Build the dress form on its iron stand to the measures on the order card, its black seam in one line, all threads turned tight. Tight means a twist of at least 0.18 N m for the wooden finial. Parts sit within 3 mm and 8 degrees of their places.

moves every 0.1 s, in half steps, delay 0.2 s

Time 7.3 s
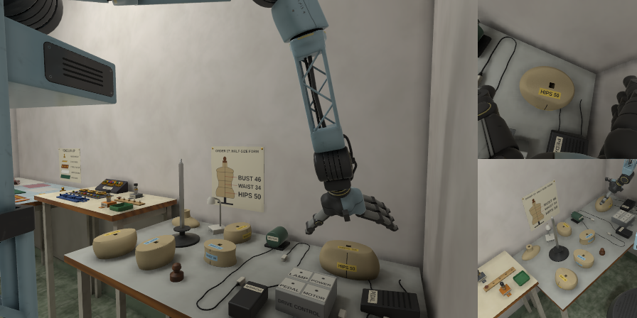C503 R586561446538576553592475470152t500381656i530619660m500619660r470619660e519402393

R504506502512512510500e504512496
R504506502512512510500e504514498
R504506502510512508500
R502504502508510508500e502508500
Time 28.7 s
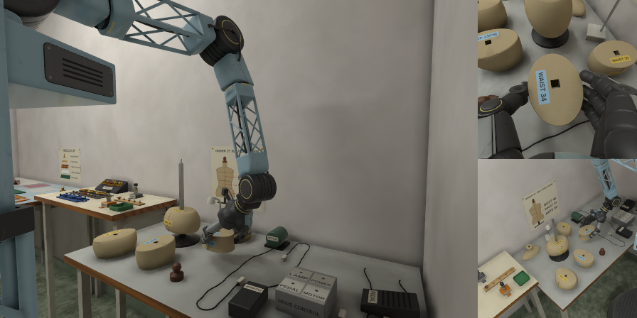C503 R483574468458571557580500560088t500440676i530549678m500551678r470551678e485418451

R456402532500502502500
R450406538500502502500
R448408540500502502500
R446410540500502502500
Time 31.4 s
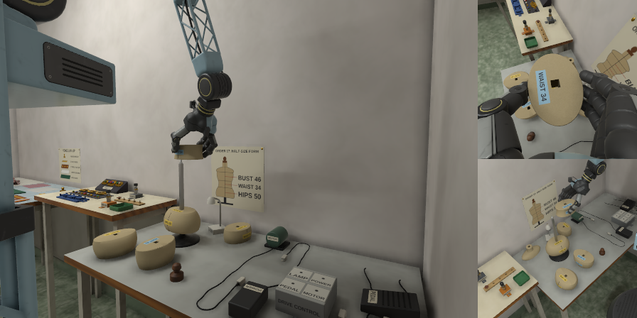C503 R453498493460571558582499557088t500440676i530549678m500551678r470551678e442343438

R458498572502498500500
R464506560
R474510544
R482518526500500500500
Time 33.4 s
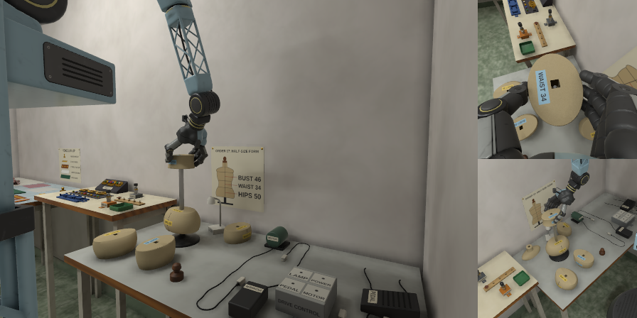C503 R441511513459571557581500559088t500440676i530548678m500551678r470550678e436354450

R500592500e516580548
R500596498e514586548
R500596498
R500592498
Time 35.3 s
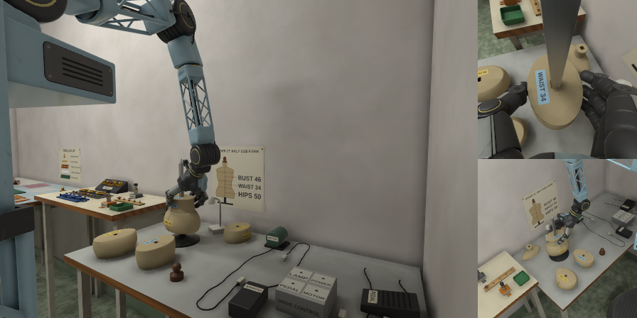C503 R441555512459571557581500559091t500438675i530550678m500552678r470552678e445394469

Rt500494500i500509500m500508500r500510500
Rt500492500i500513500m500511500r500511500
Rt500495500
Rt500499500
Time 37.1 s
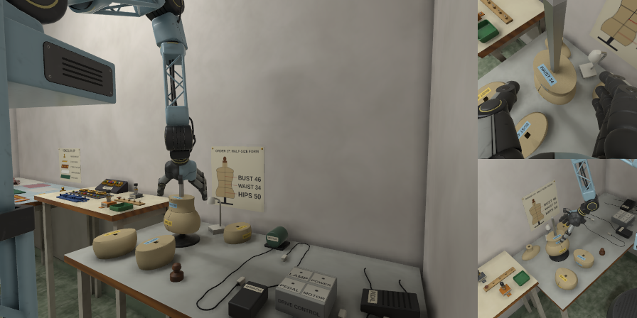C503 R441542499491575565599500513152t500412676i530588678m500588678r470588678e436378466

R424502484494544500500t500496498e380494510
R424514486494544500500t500497499
R422522484494544500500
R422530484496546500500
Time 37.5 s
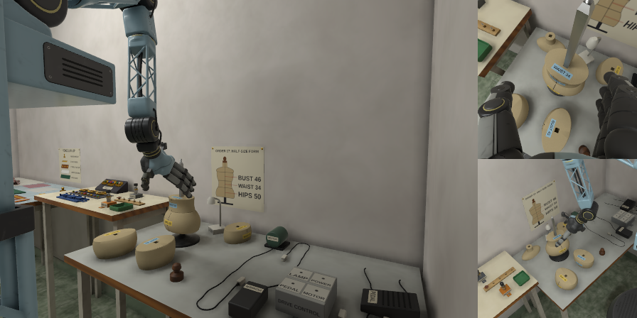C503 R427539495512578561598500481152t500405674i530594676m500594676r470594676e413371467

R422536484496546500500
R420540484494546502500
R420542486494546502500e382530492
R420544486496546502500
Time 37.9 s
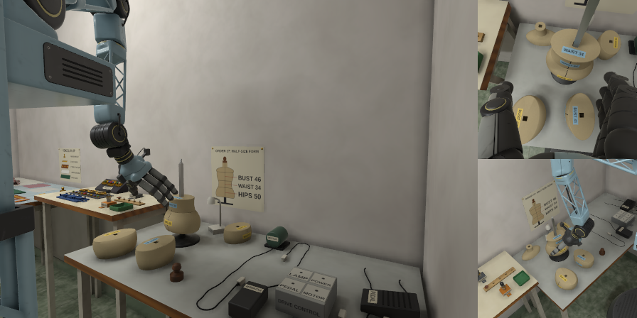C503 R412546491530580552586500449152t500403674i530594676m500594676r470594676e389375469

R422546486496544502500
R426546486496544504500
R428546486496542504500e450538498
R432544486496538504500e474538506
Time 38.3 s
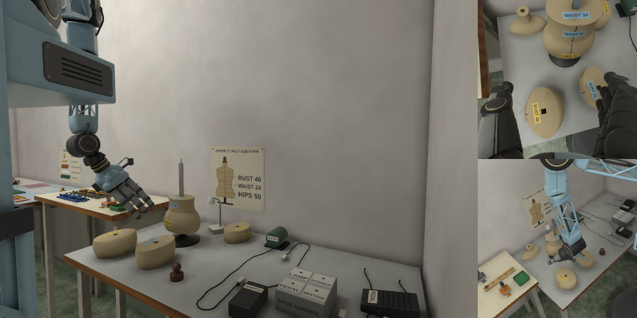C503 R396555488543582537565500424152t500403674i530594676m500594676r470594676e367382467

R444540488498534504500
R460530492498526504500
R474518494498516502500
R488508498500508502500
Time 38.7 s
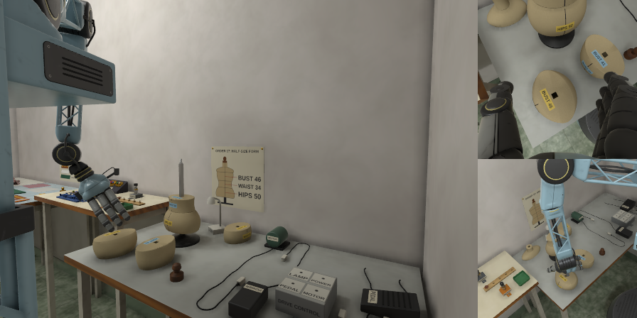C503 R381565484549585521540500408152t500403674i530594676m500594676r470594676e359392468

hold
hold
hold
hold
hold
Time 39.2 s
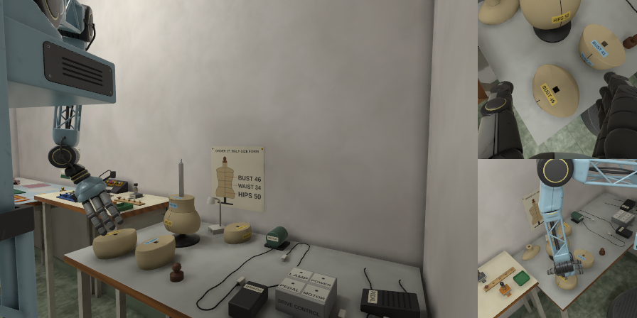C503 R380566484549585520536500407152t500403674i530594676m500594676r470594676e359393468

hold
R500510500
R500524500
R498540500
R498552500
R498560498
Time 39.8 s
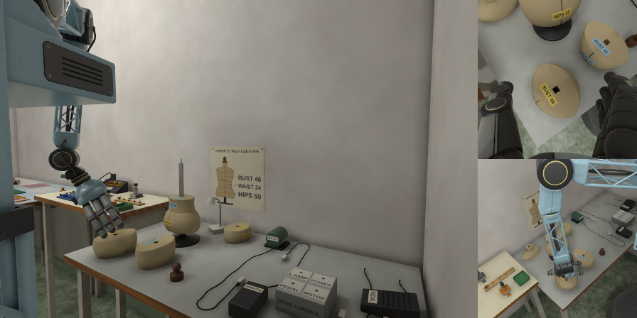C503 R380569484549585520536500407152t500403674i530594676m500594676r470594676e359395469

R498560498500500500500
R498556500
R498550500
R498538500
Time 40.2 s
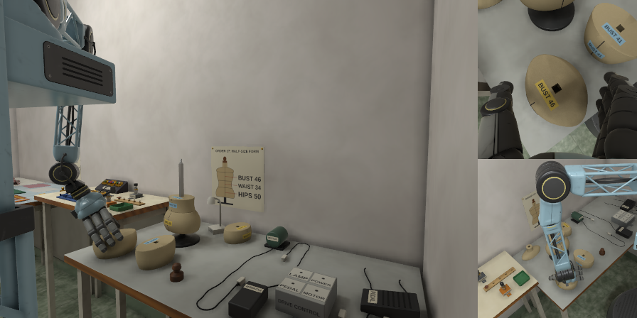C503 R379583484550585519536500407152t500403674i530594676m500594676r470594676e357410472

R500526500
R500512500
hold
hold
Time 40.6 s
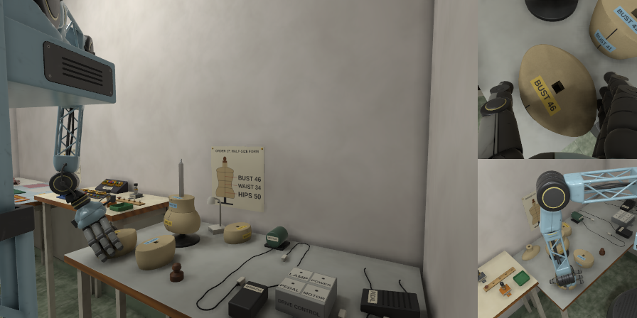C503 R379589484549585519536500407152t500403674i530594676m500594676r470594676e356416472

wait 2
Rt500506502i500497502m500497502r500497502
Rt500509502i500493502m500493502r500494502
Rt500511502i500490502m500490502r500490502
Ri500489501m500489501r500489501
Rt500507500i500490500m500490500r500490500
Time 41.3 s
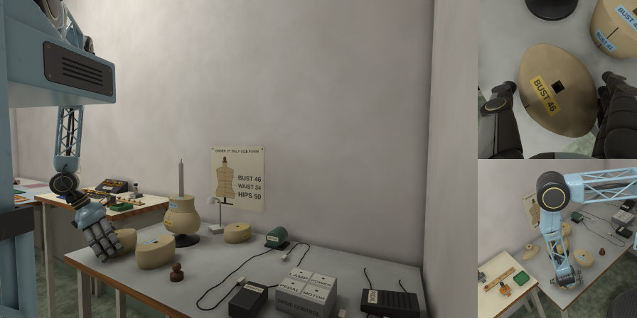C503 R379589484549585519536500407152t500412676i530587678m500587678r470588678e356416472

Rt500508500i500490500m500490500r500490500
Rt500508500i500490500m500490500r500490500
Rt500495500i500490500m500503500r500490500
Rt500505503i500499501m500495502r500499501
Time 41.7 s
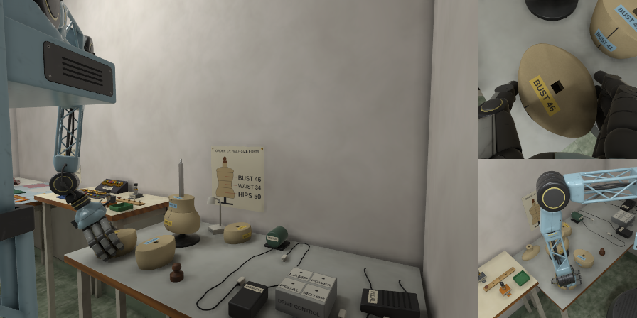C503 R379589484549585519536500407137t500418676i530575679m500578678r470575678e356416472

Rt500518504i500497501m500490502r500497501
Rt500529505i500493502m500485502r500493502
Rt500525504r500491502
R502494498500498500500t500527502i500488501m500480502r500486501e492496496
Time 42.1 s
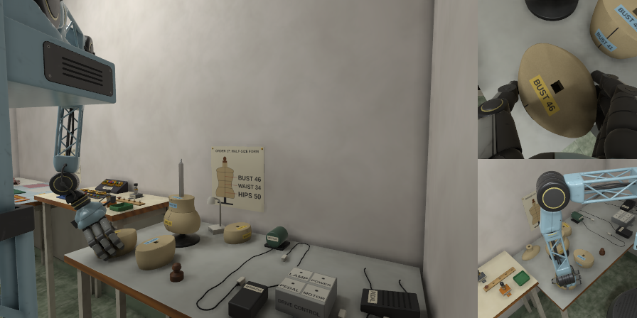C503 R379589484549585520536500407135t500420677i530570679m500578678r470572679e356416472

R502484498498494500500e492482494
R500464498498486500500t500526502
R502442498500478500500
R504422500500472500500
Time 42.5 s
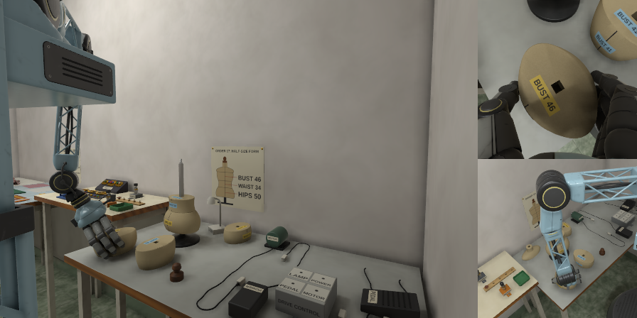C503 R379586484548585521541500409134t500420677i530569679m500577678r470571679e355412471

R510410498500466500500
R520408498500462500500
R530410498500462500500
R538416500500462500500
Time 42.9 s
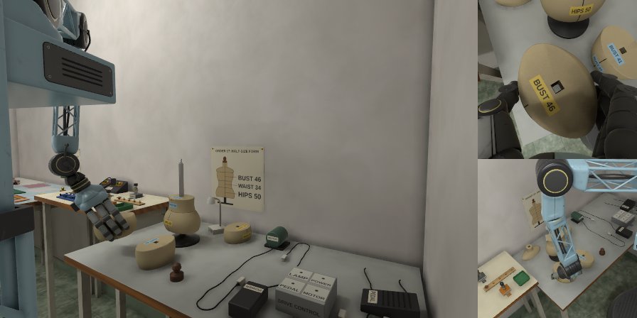C503 R380570484542585531560500420134t500420676i530569679m500577678r470571679e355399468

R546422500500462500500
R556430500500462500500
R566434500500462500500
R576440500500462500500
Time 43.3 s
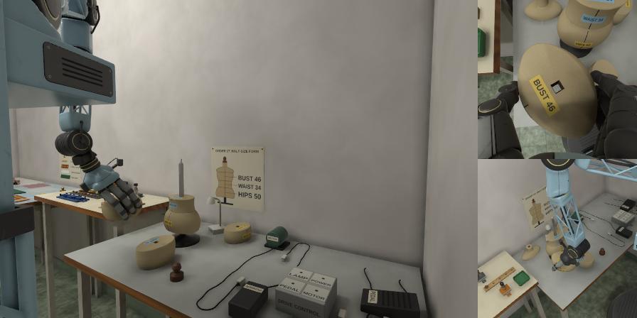C503 R390551484530585543582500443134t500420676i530569679m500577678r470571679e369377465

R584444502500462500500e610448494
R588448502500464502500e618450488
R588450502500464502500
R586452500500464502500
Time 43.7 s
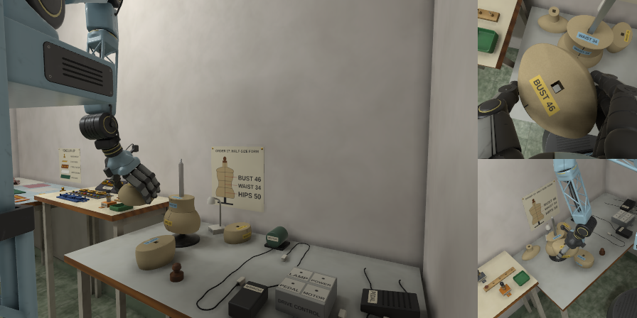C503 R405540484519585549594500465134t500420676i530569679m500577678r470571679e386368464

R584454502500464500500
R580456502500466500500
R578458504500468502500e610456448
R576458504502468502500e604458442
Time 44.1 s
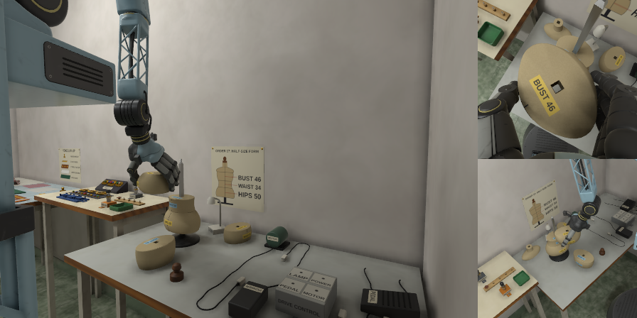C503 R425528484504585552600499494134t500420676i530569679m500577678r470571679e418355456

R574460502500470502500e600462438
R568462502500472502500
R558468504500476500500
R540478502500484500500
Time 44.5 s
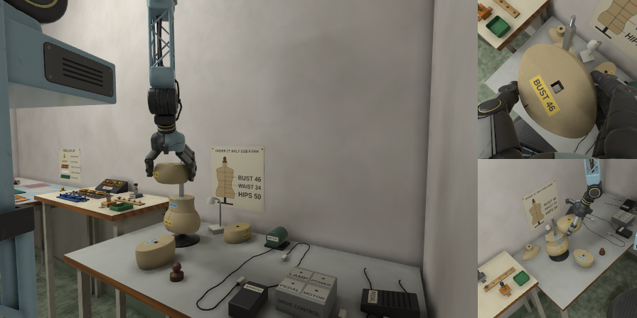C503 R439521485493585552599500514134t500420676i530569679m500577678r470571679e434348446

R520488502500490502500
R508494502
R502498502500500500500
hold
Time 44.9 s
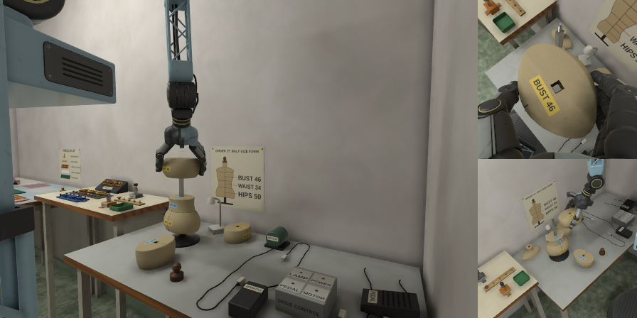C503 R446517485486585551597500525134t500420676i530569679m500577678r470571679e447344436

hold
hold
hold
hold
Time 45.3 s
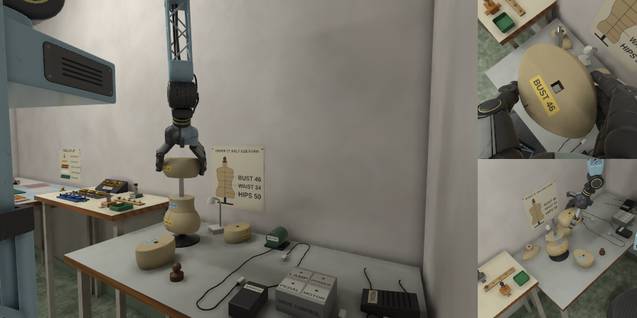C503 R446517485487585551597500525134t500420676i530569679m500577678r470571679e446344437

hold
R500488500
R502474500
R500452500
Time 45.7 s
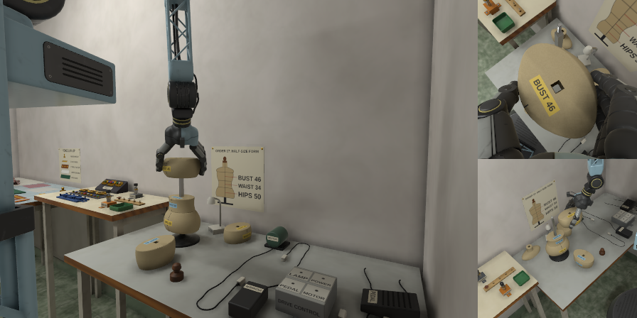C503 R446516485487585551597500524134t500420676i530569679m500577678r470571679e446343436

R500436500500498502500
R496424512e492444428
R494424526e488450434
R486444550e492470460
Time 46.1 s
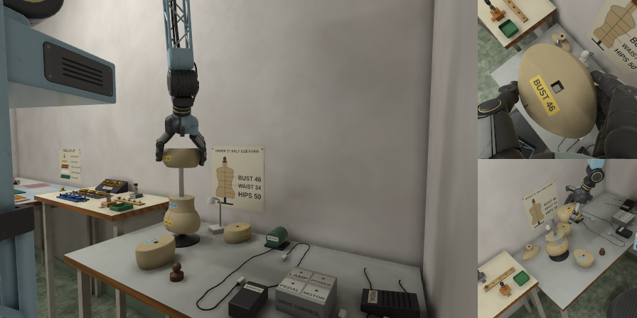C503 R446503486486585551597501525134t500420676i530569679m500577678r470571679e445333424

R482468570500498502500e500494490
R480490582e504512516
R480500582
R482504568
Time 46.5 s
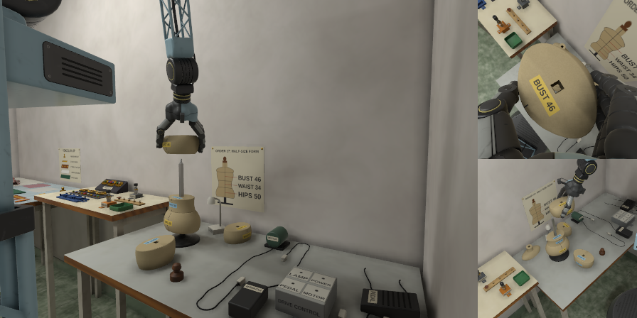C503 R443495497485585551597501526134t500420676i530569679m500577678r470571679e443329419

R486508554
R492516534
R496524518
R498528504
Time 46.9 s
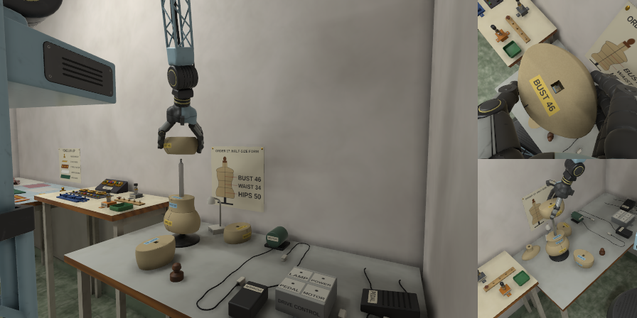C503 R440497511485585551597502526134t500420676i530569679m500577678r470571679e445334425

R498528500
R502530498
R500528500
R500524500
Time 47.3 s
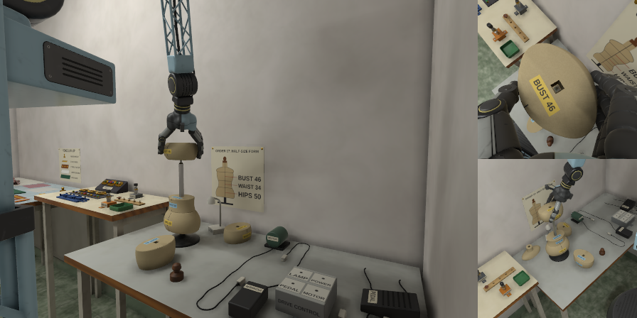C503 R439503512485585551597502526134t500420676i530569679m500577678r470571679e444338431

R500520498
hold
R500502500m500480502r500489501
hold
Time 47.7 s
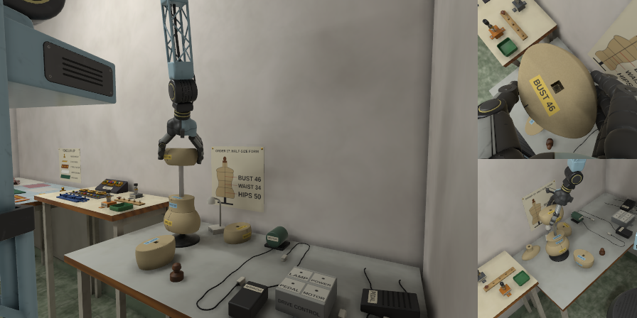C503 R439508512485585551597502526134t500420676i530569679m500577678r470571679e443342436

hold
R500510500
R500522498
R500542498e488530536
R500558500e486544548
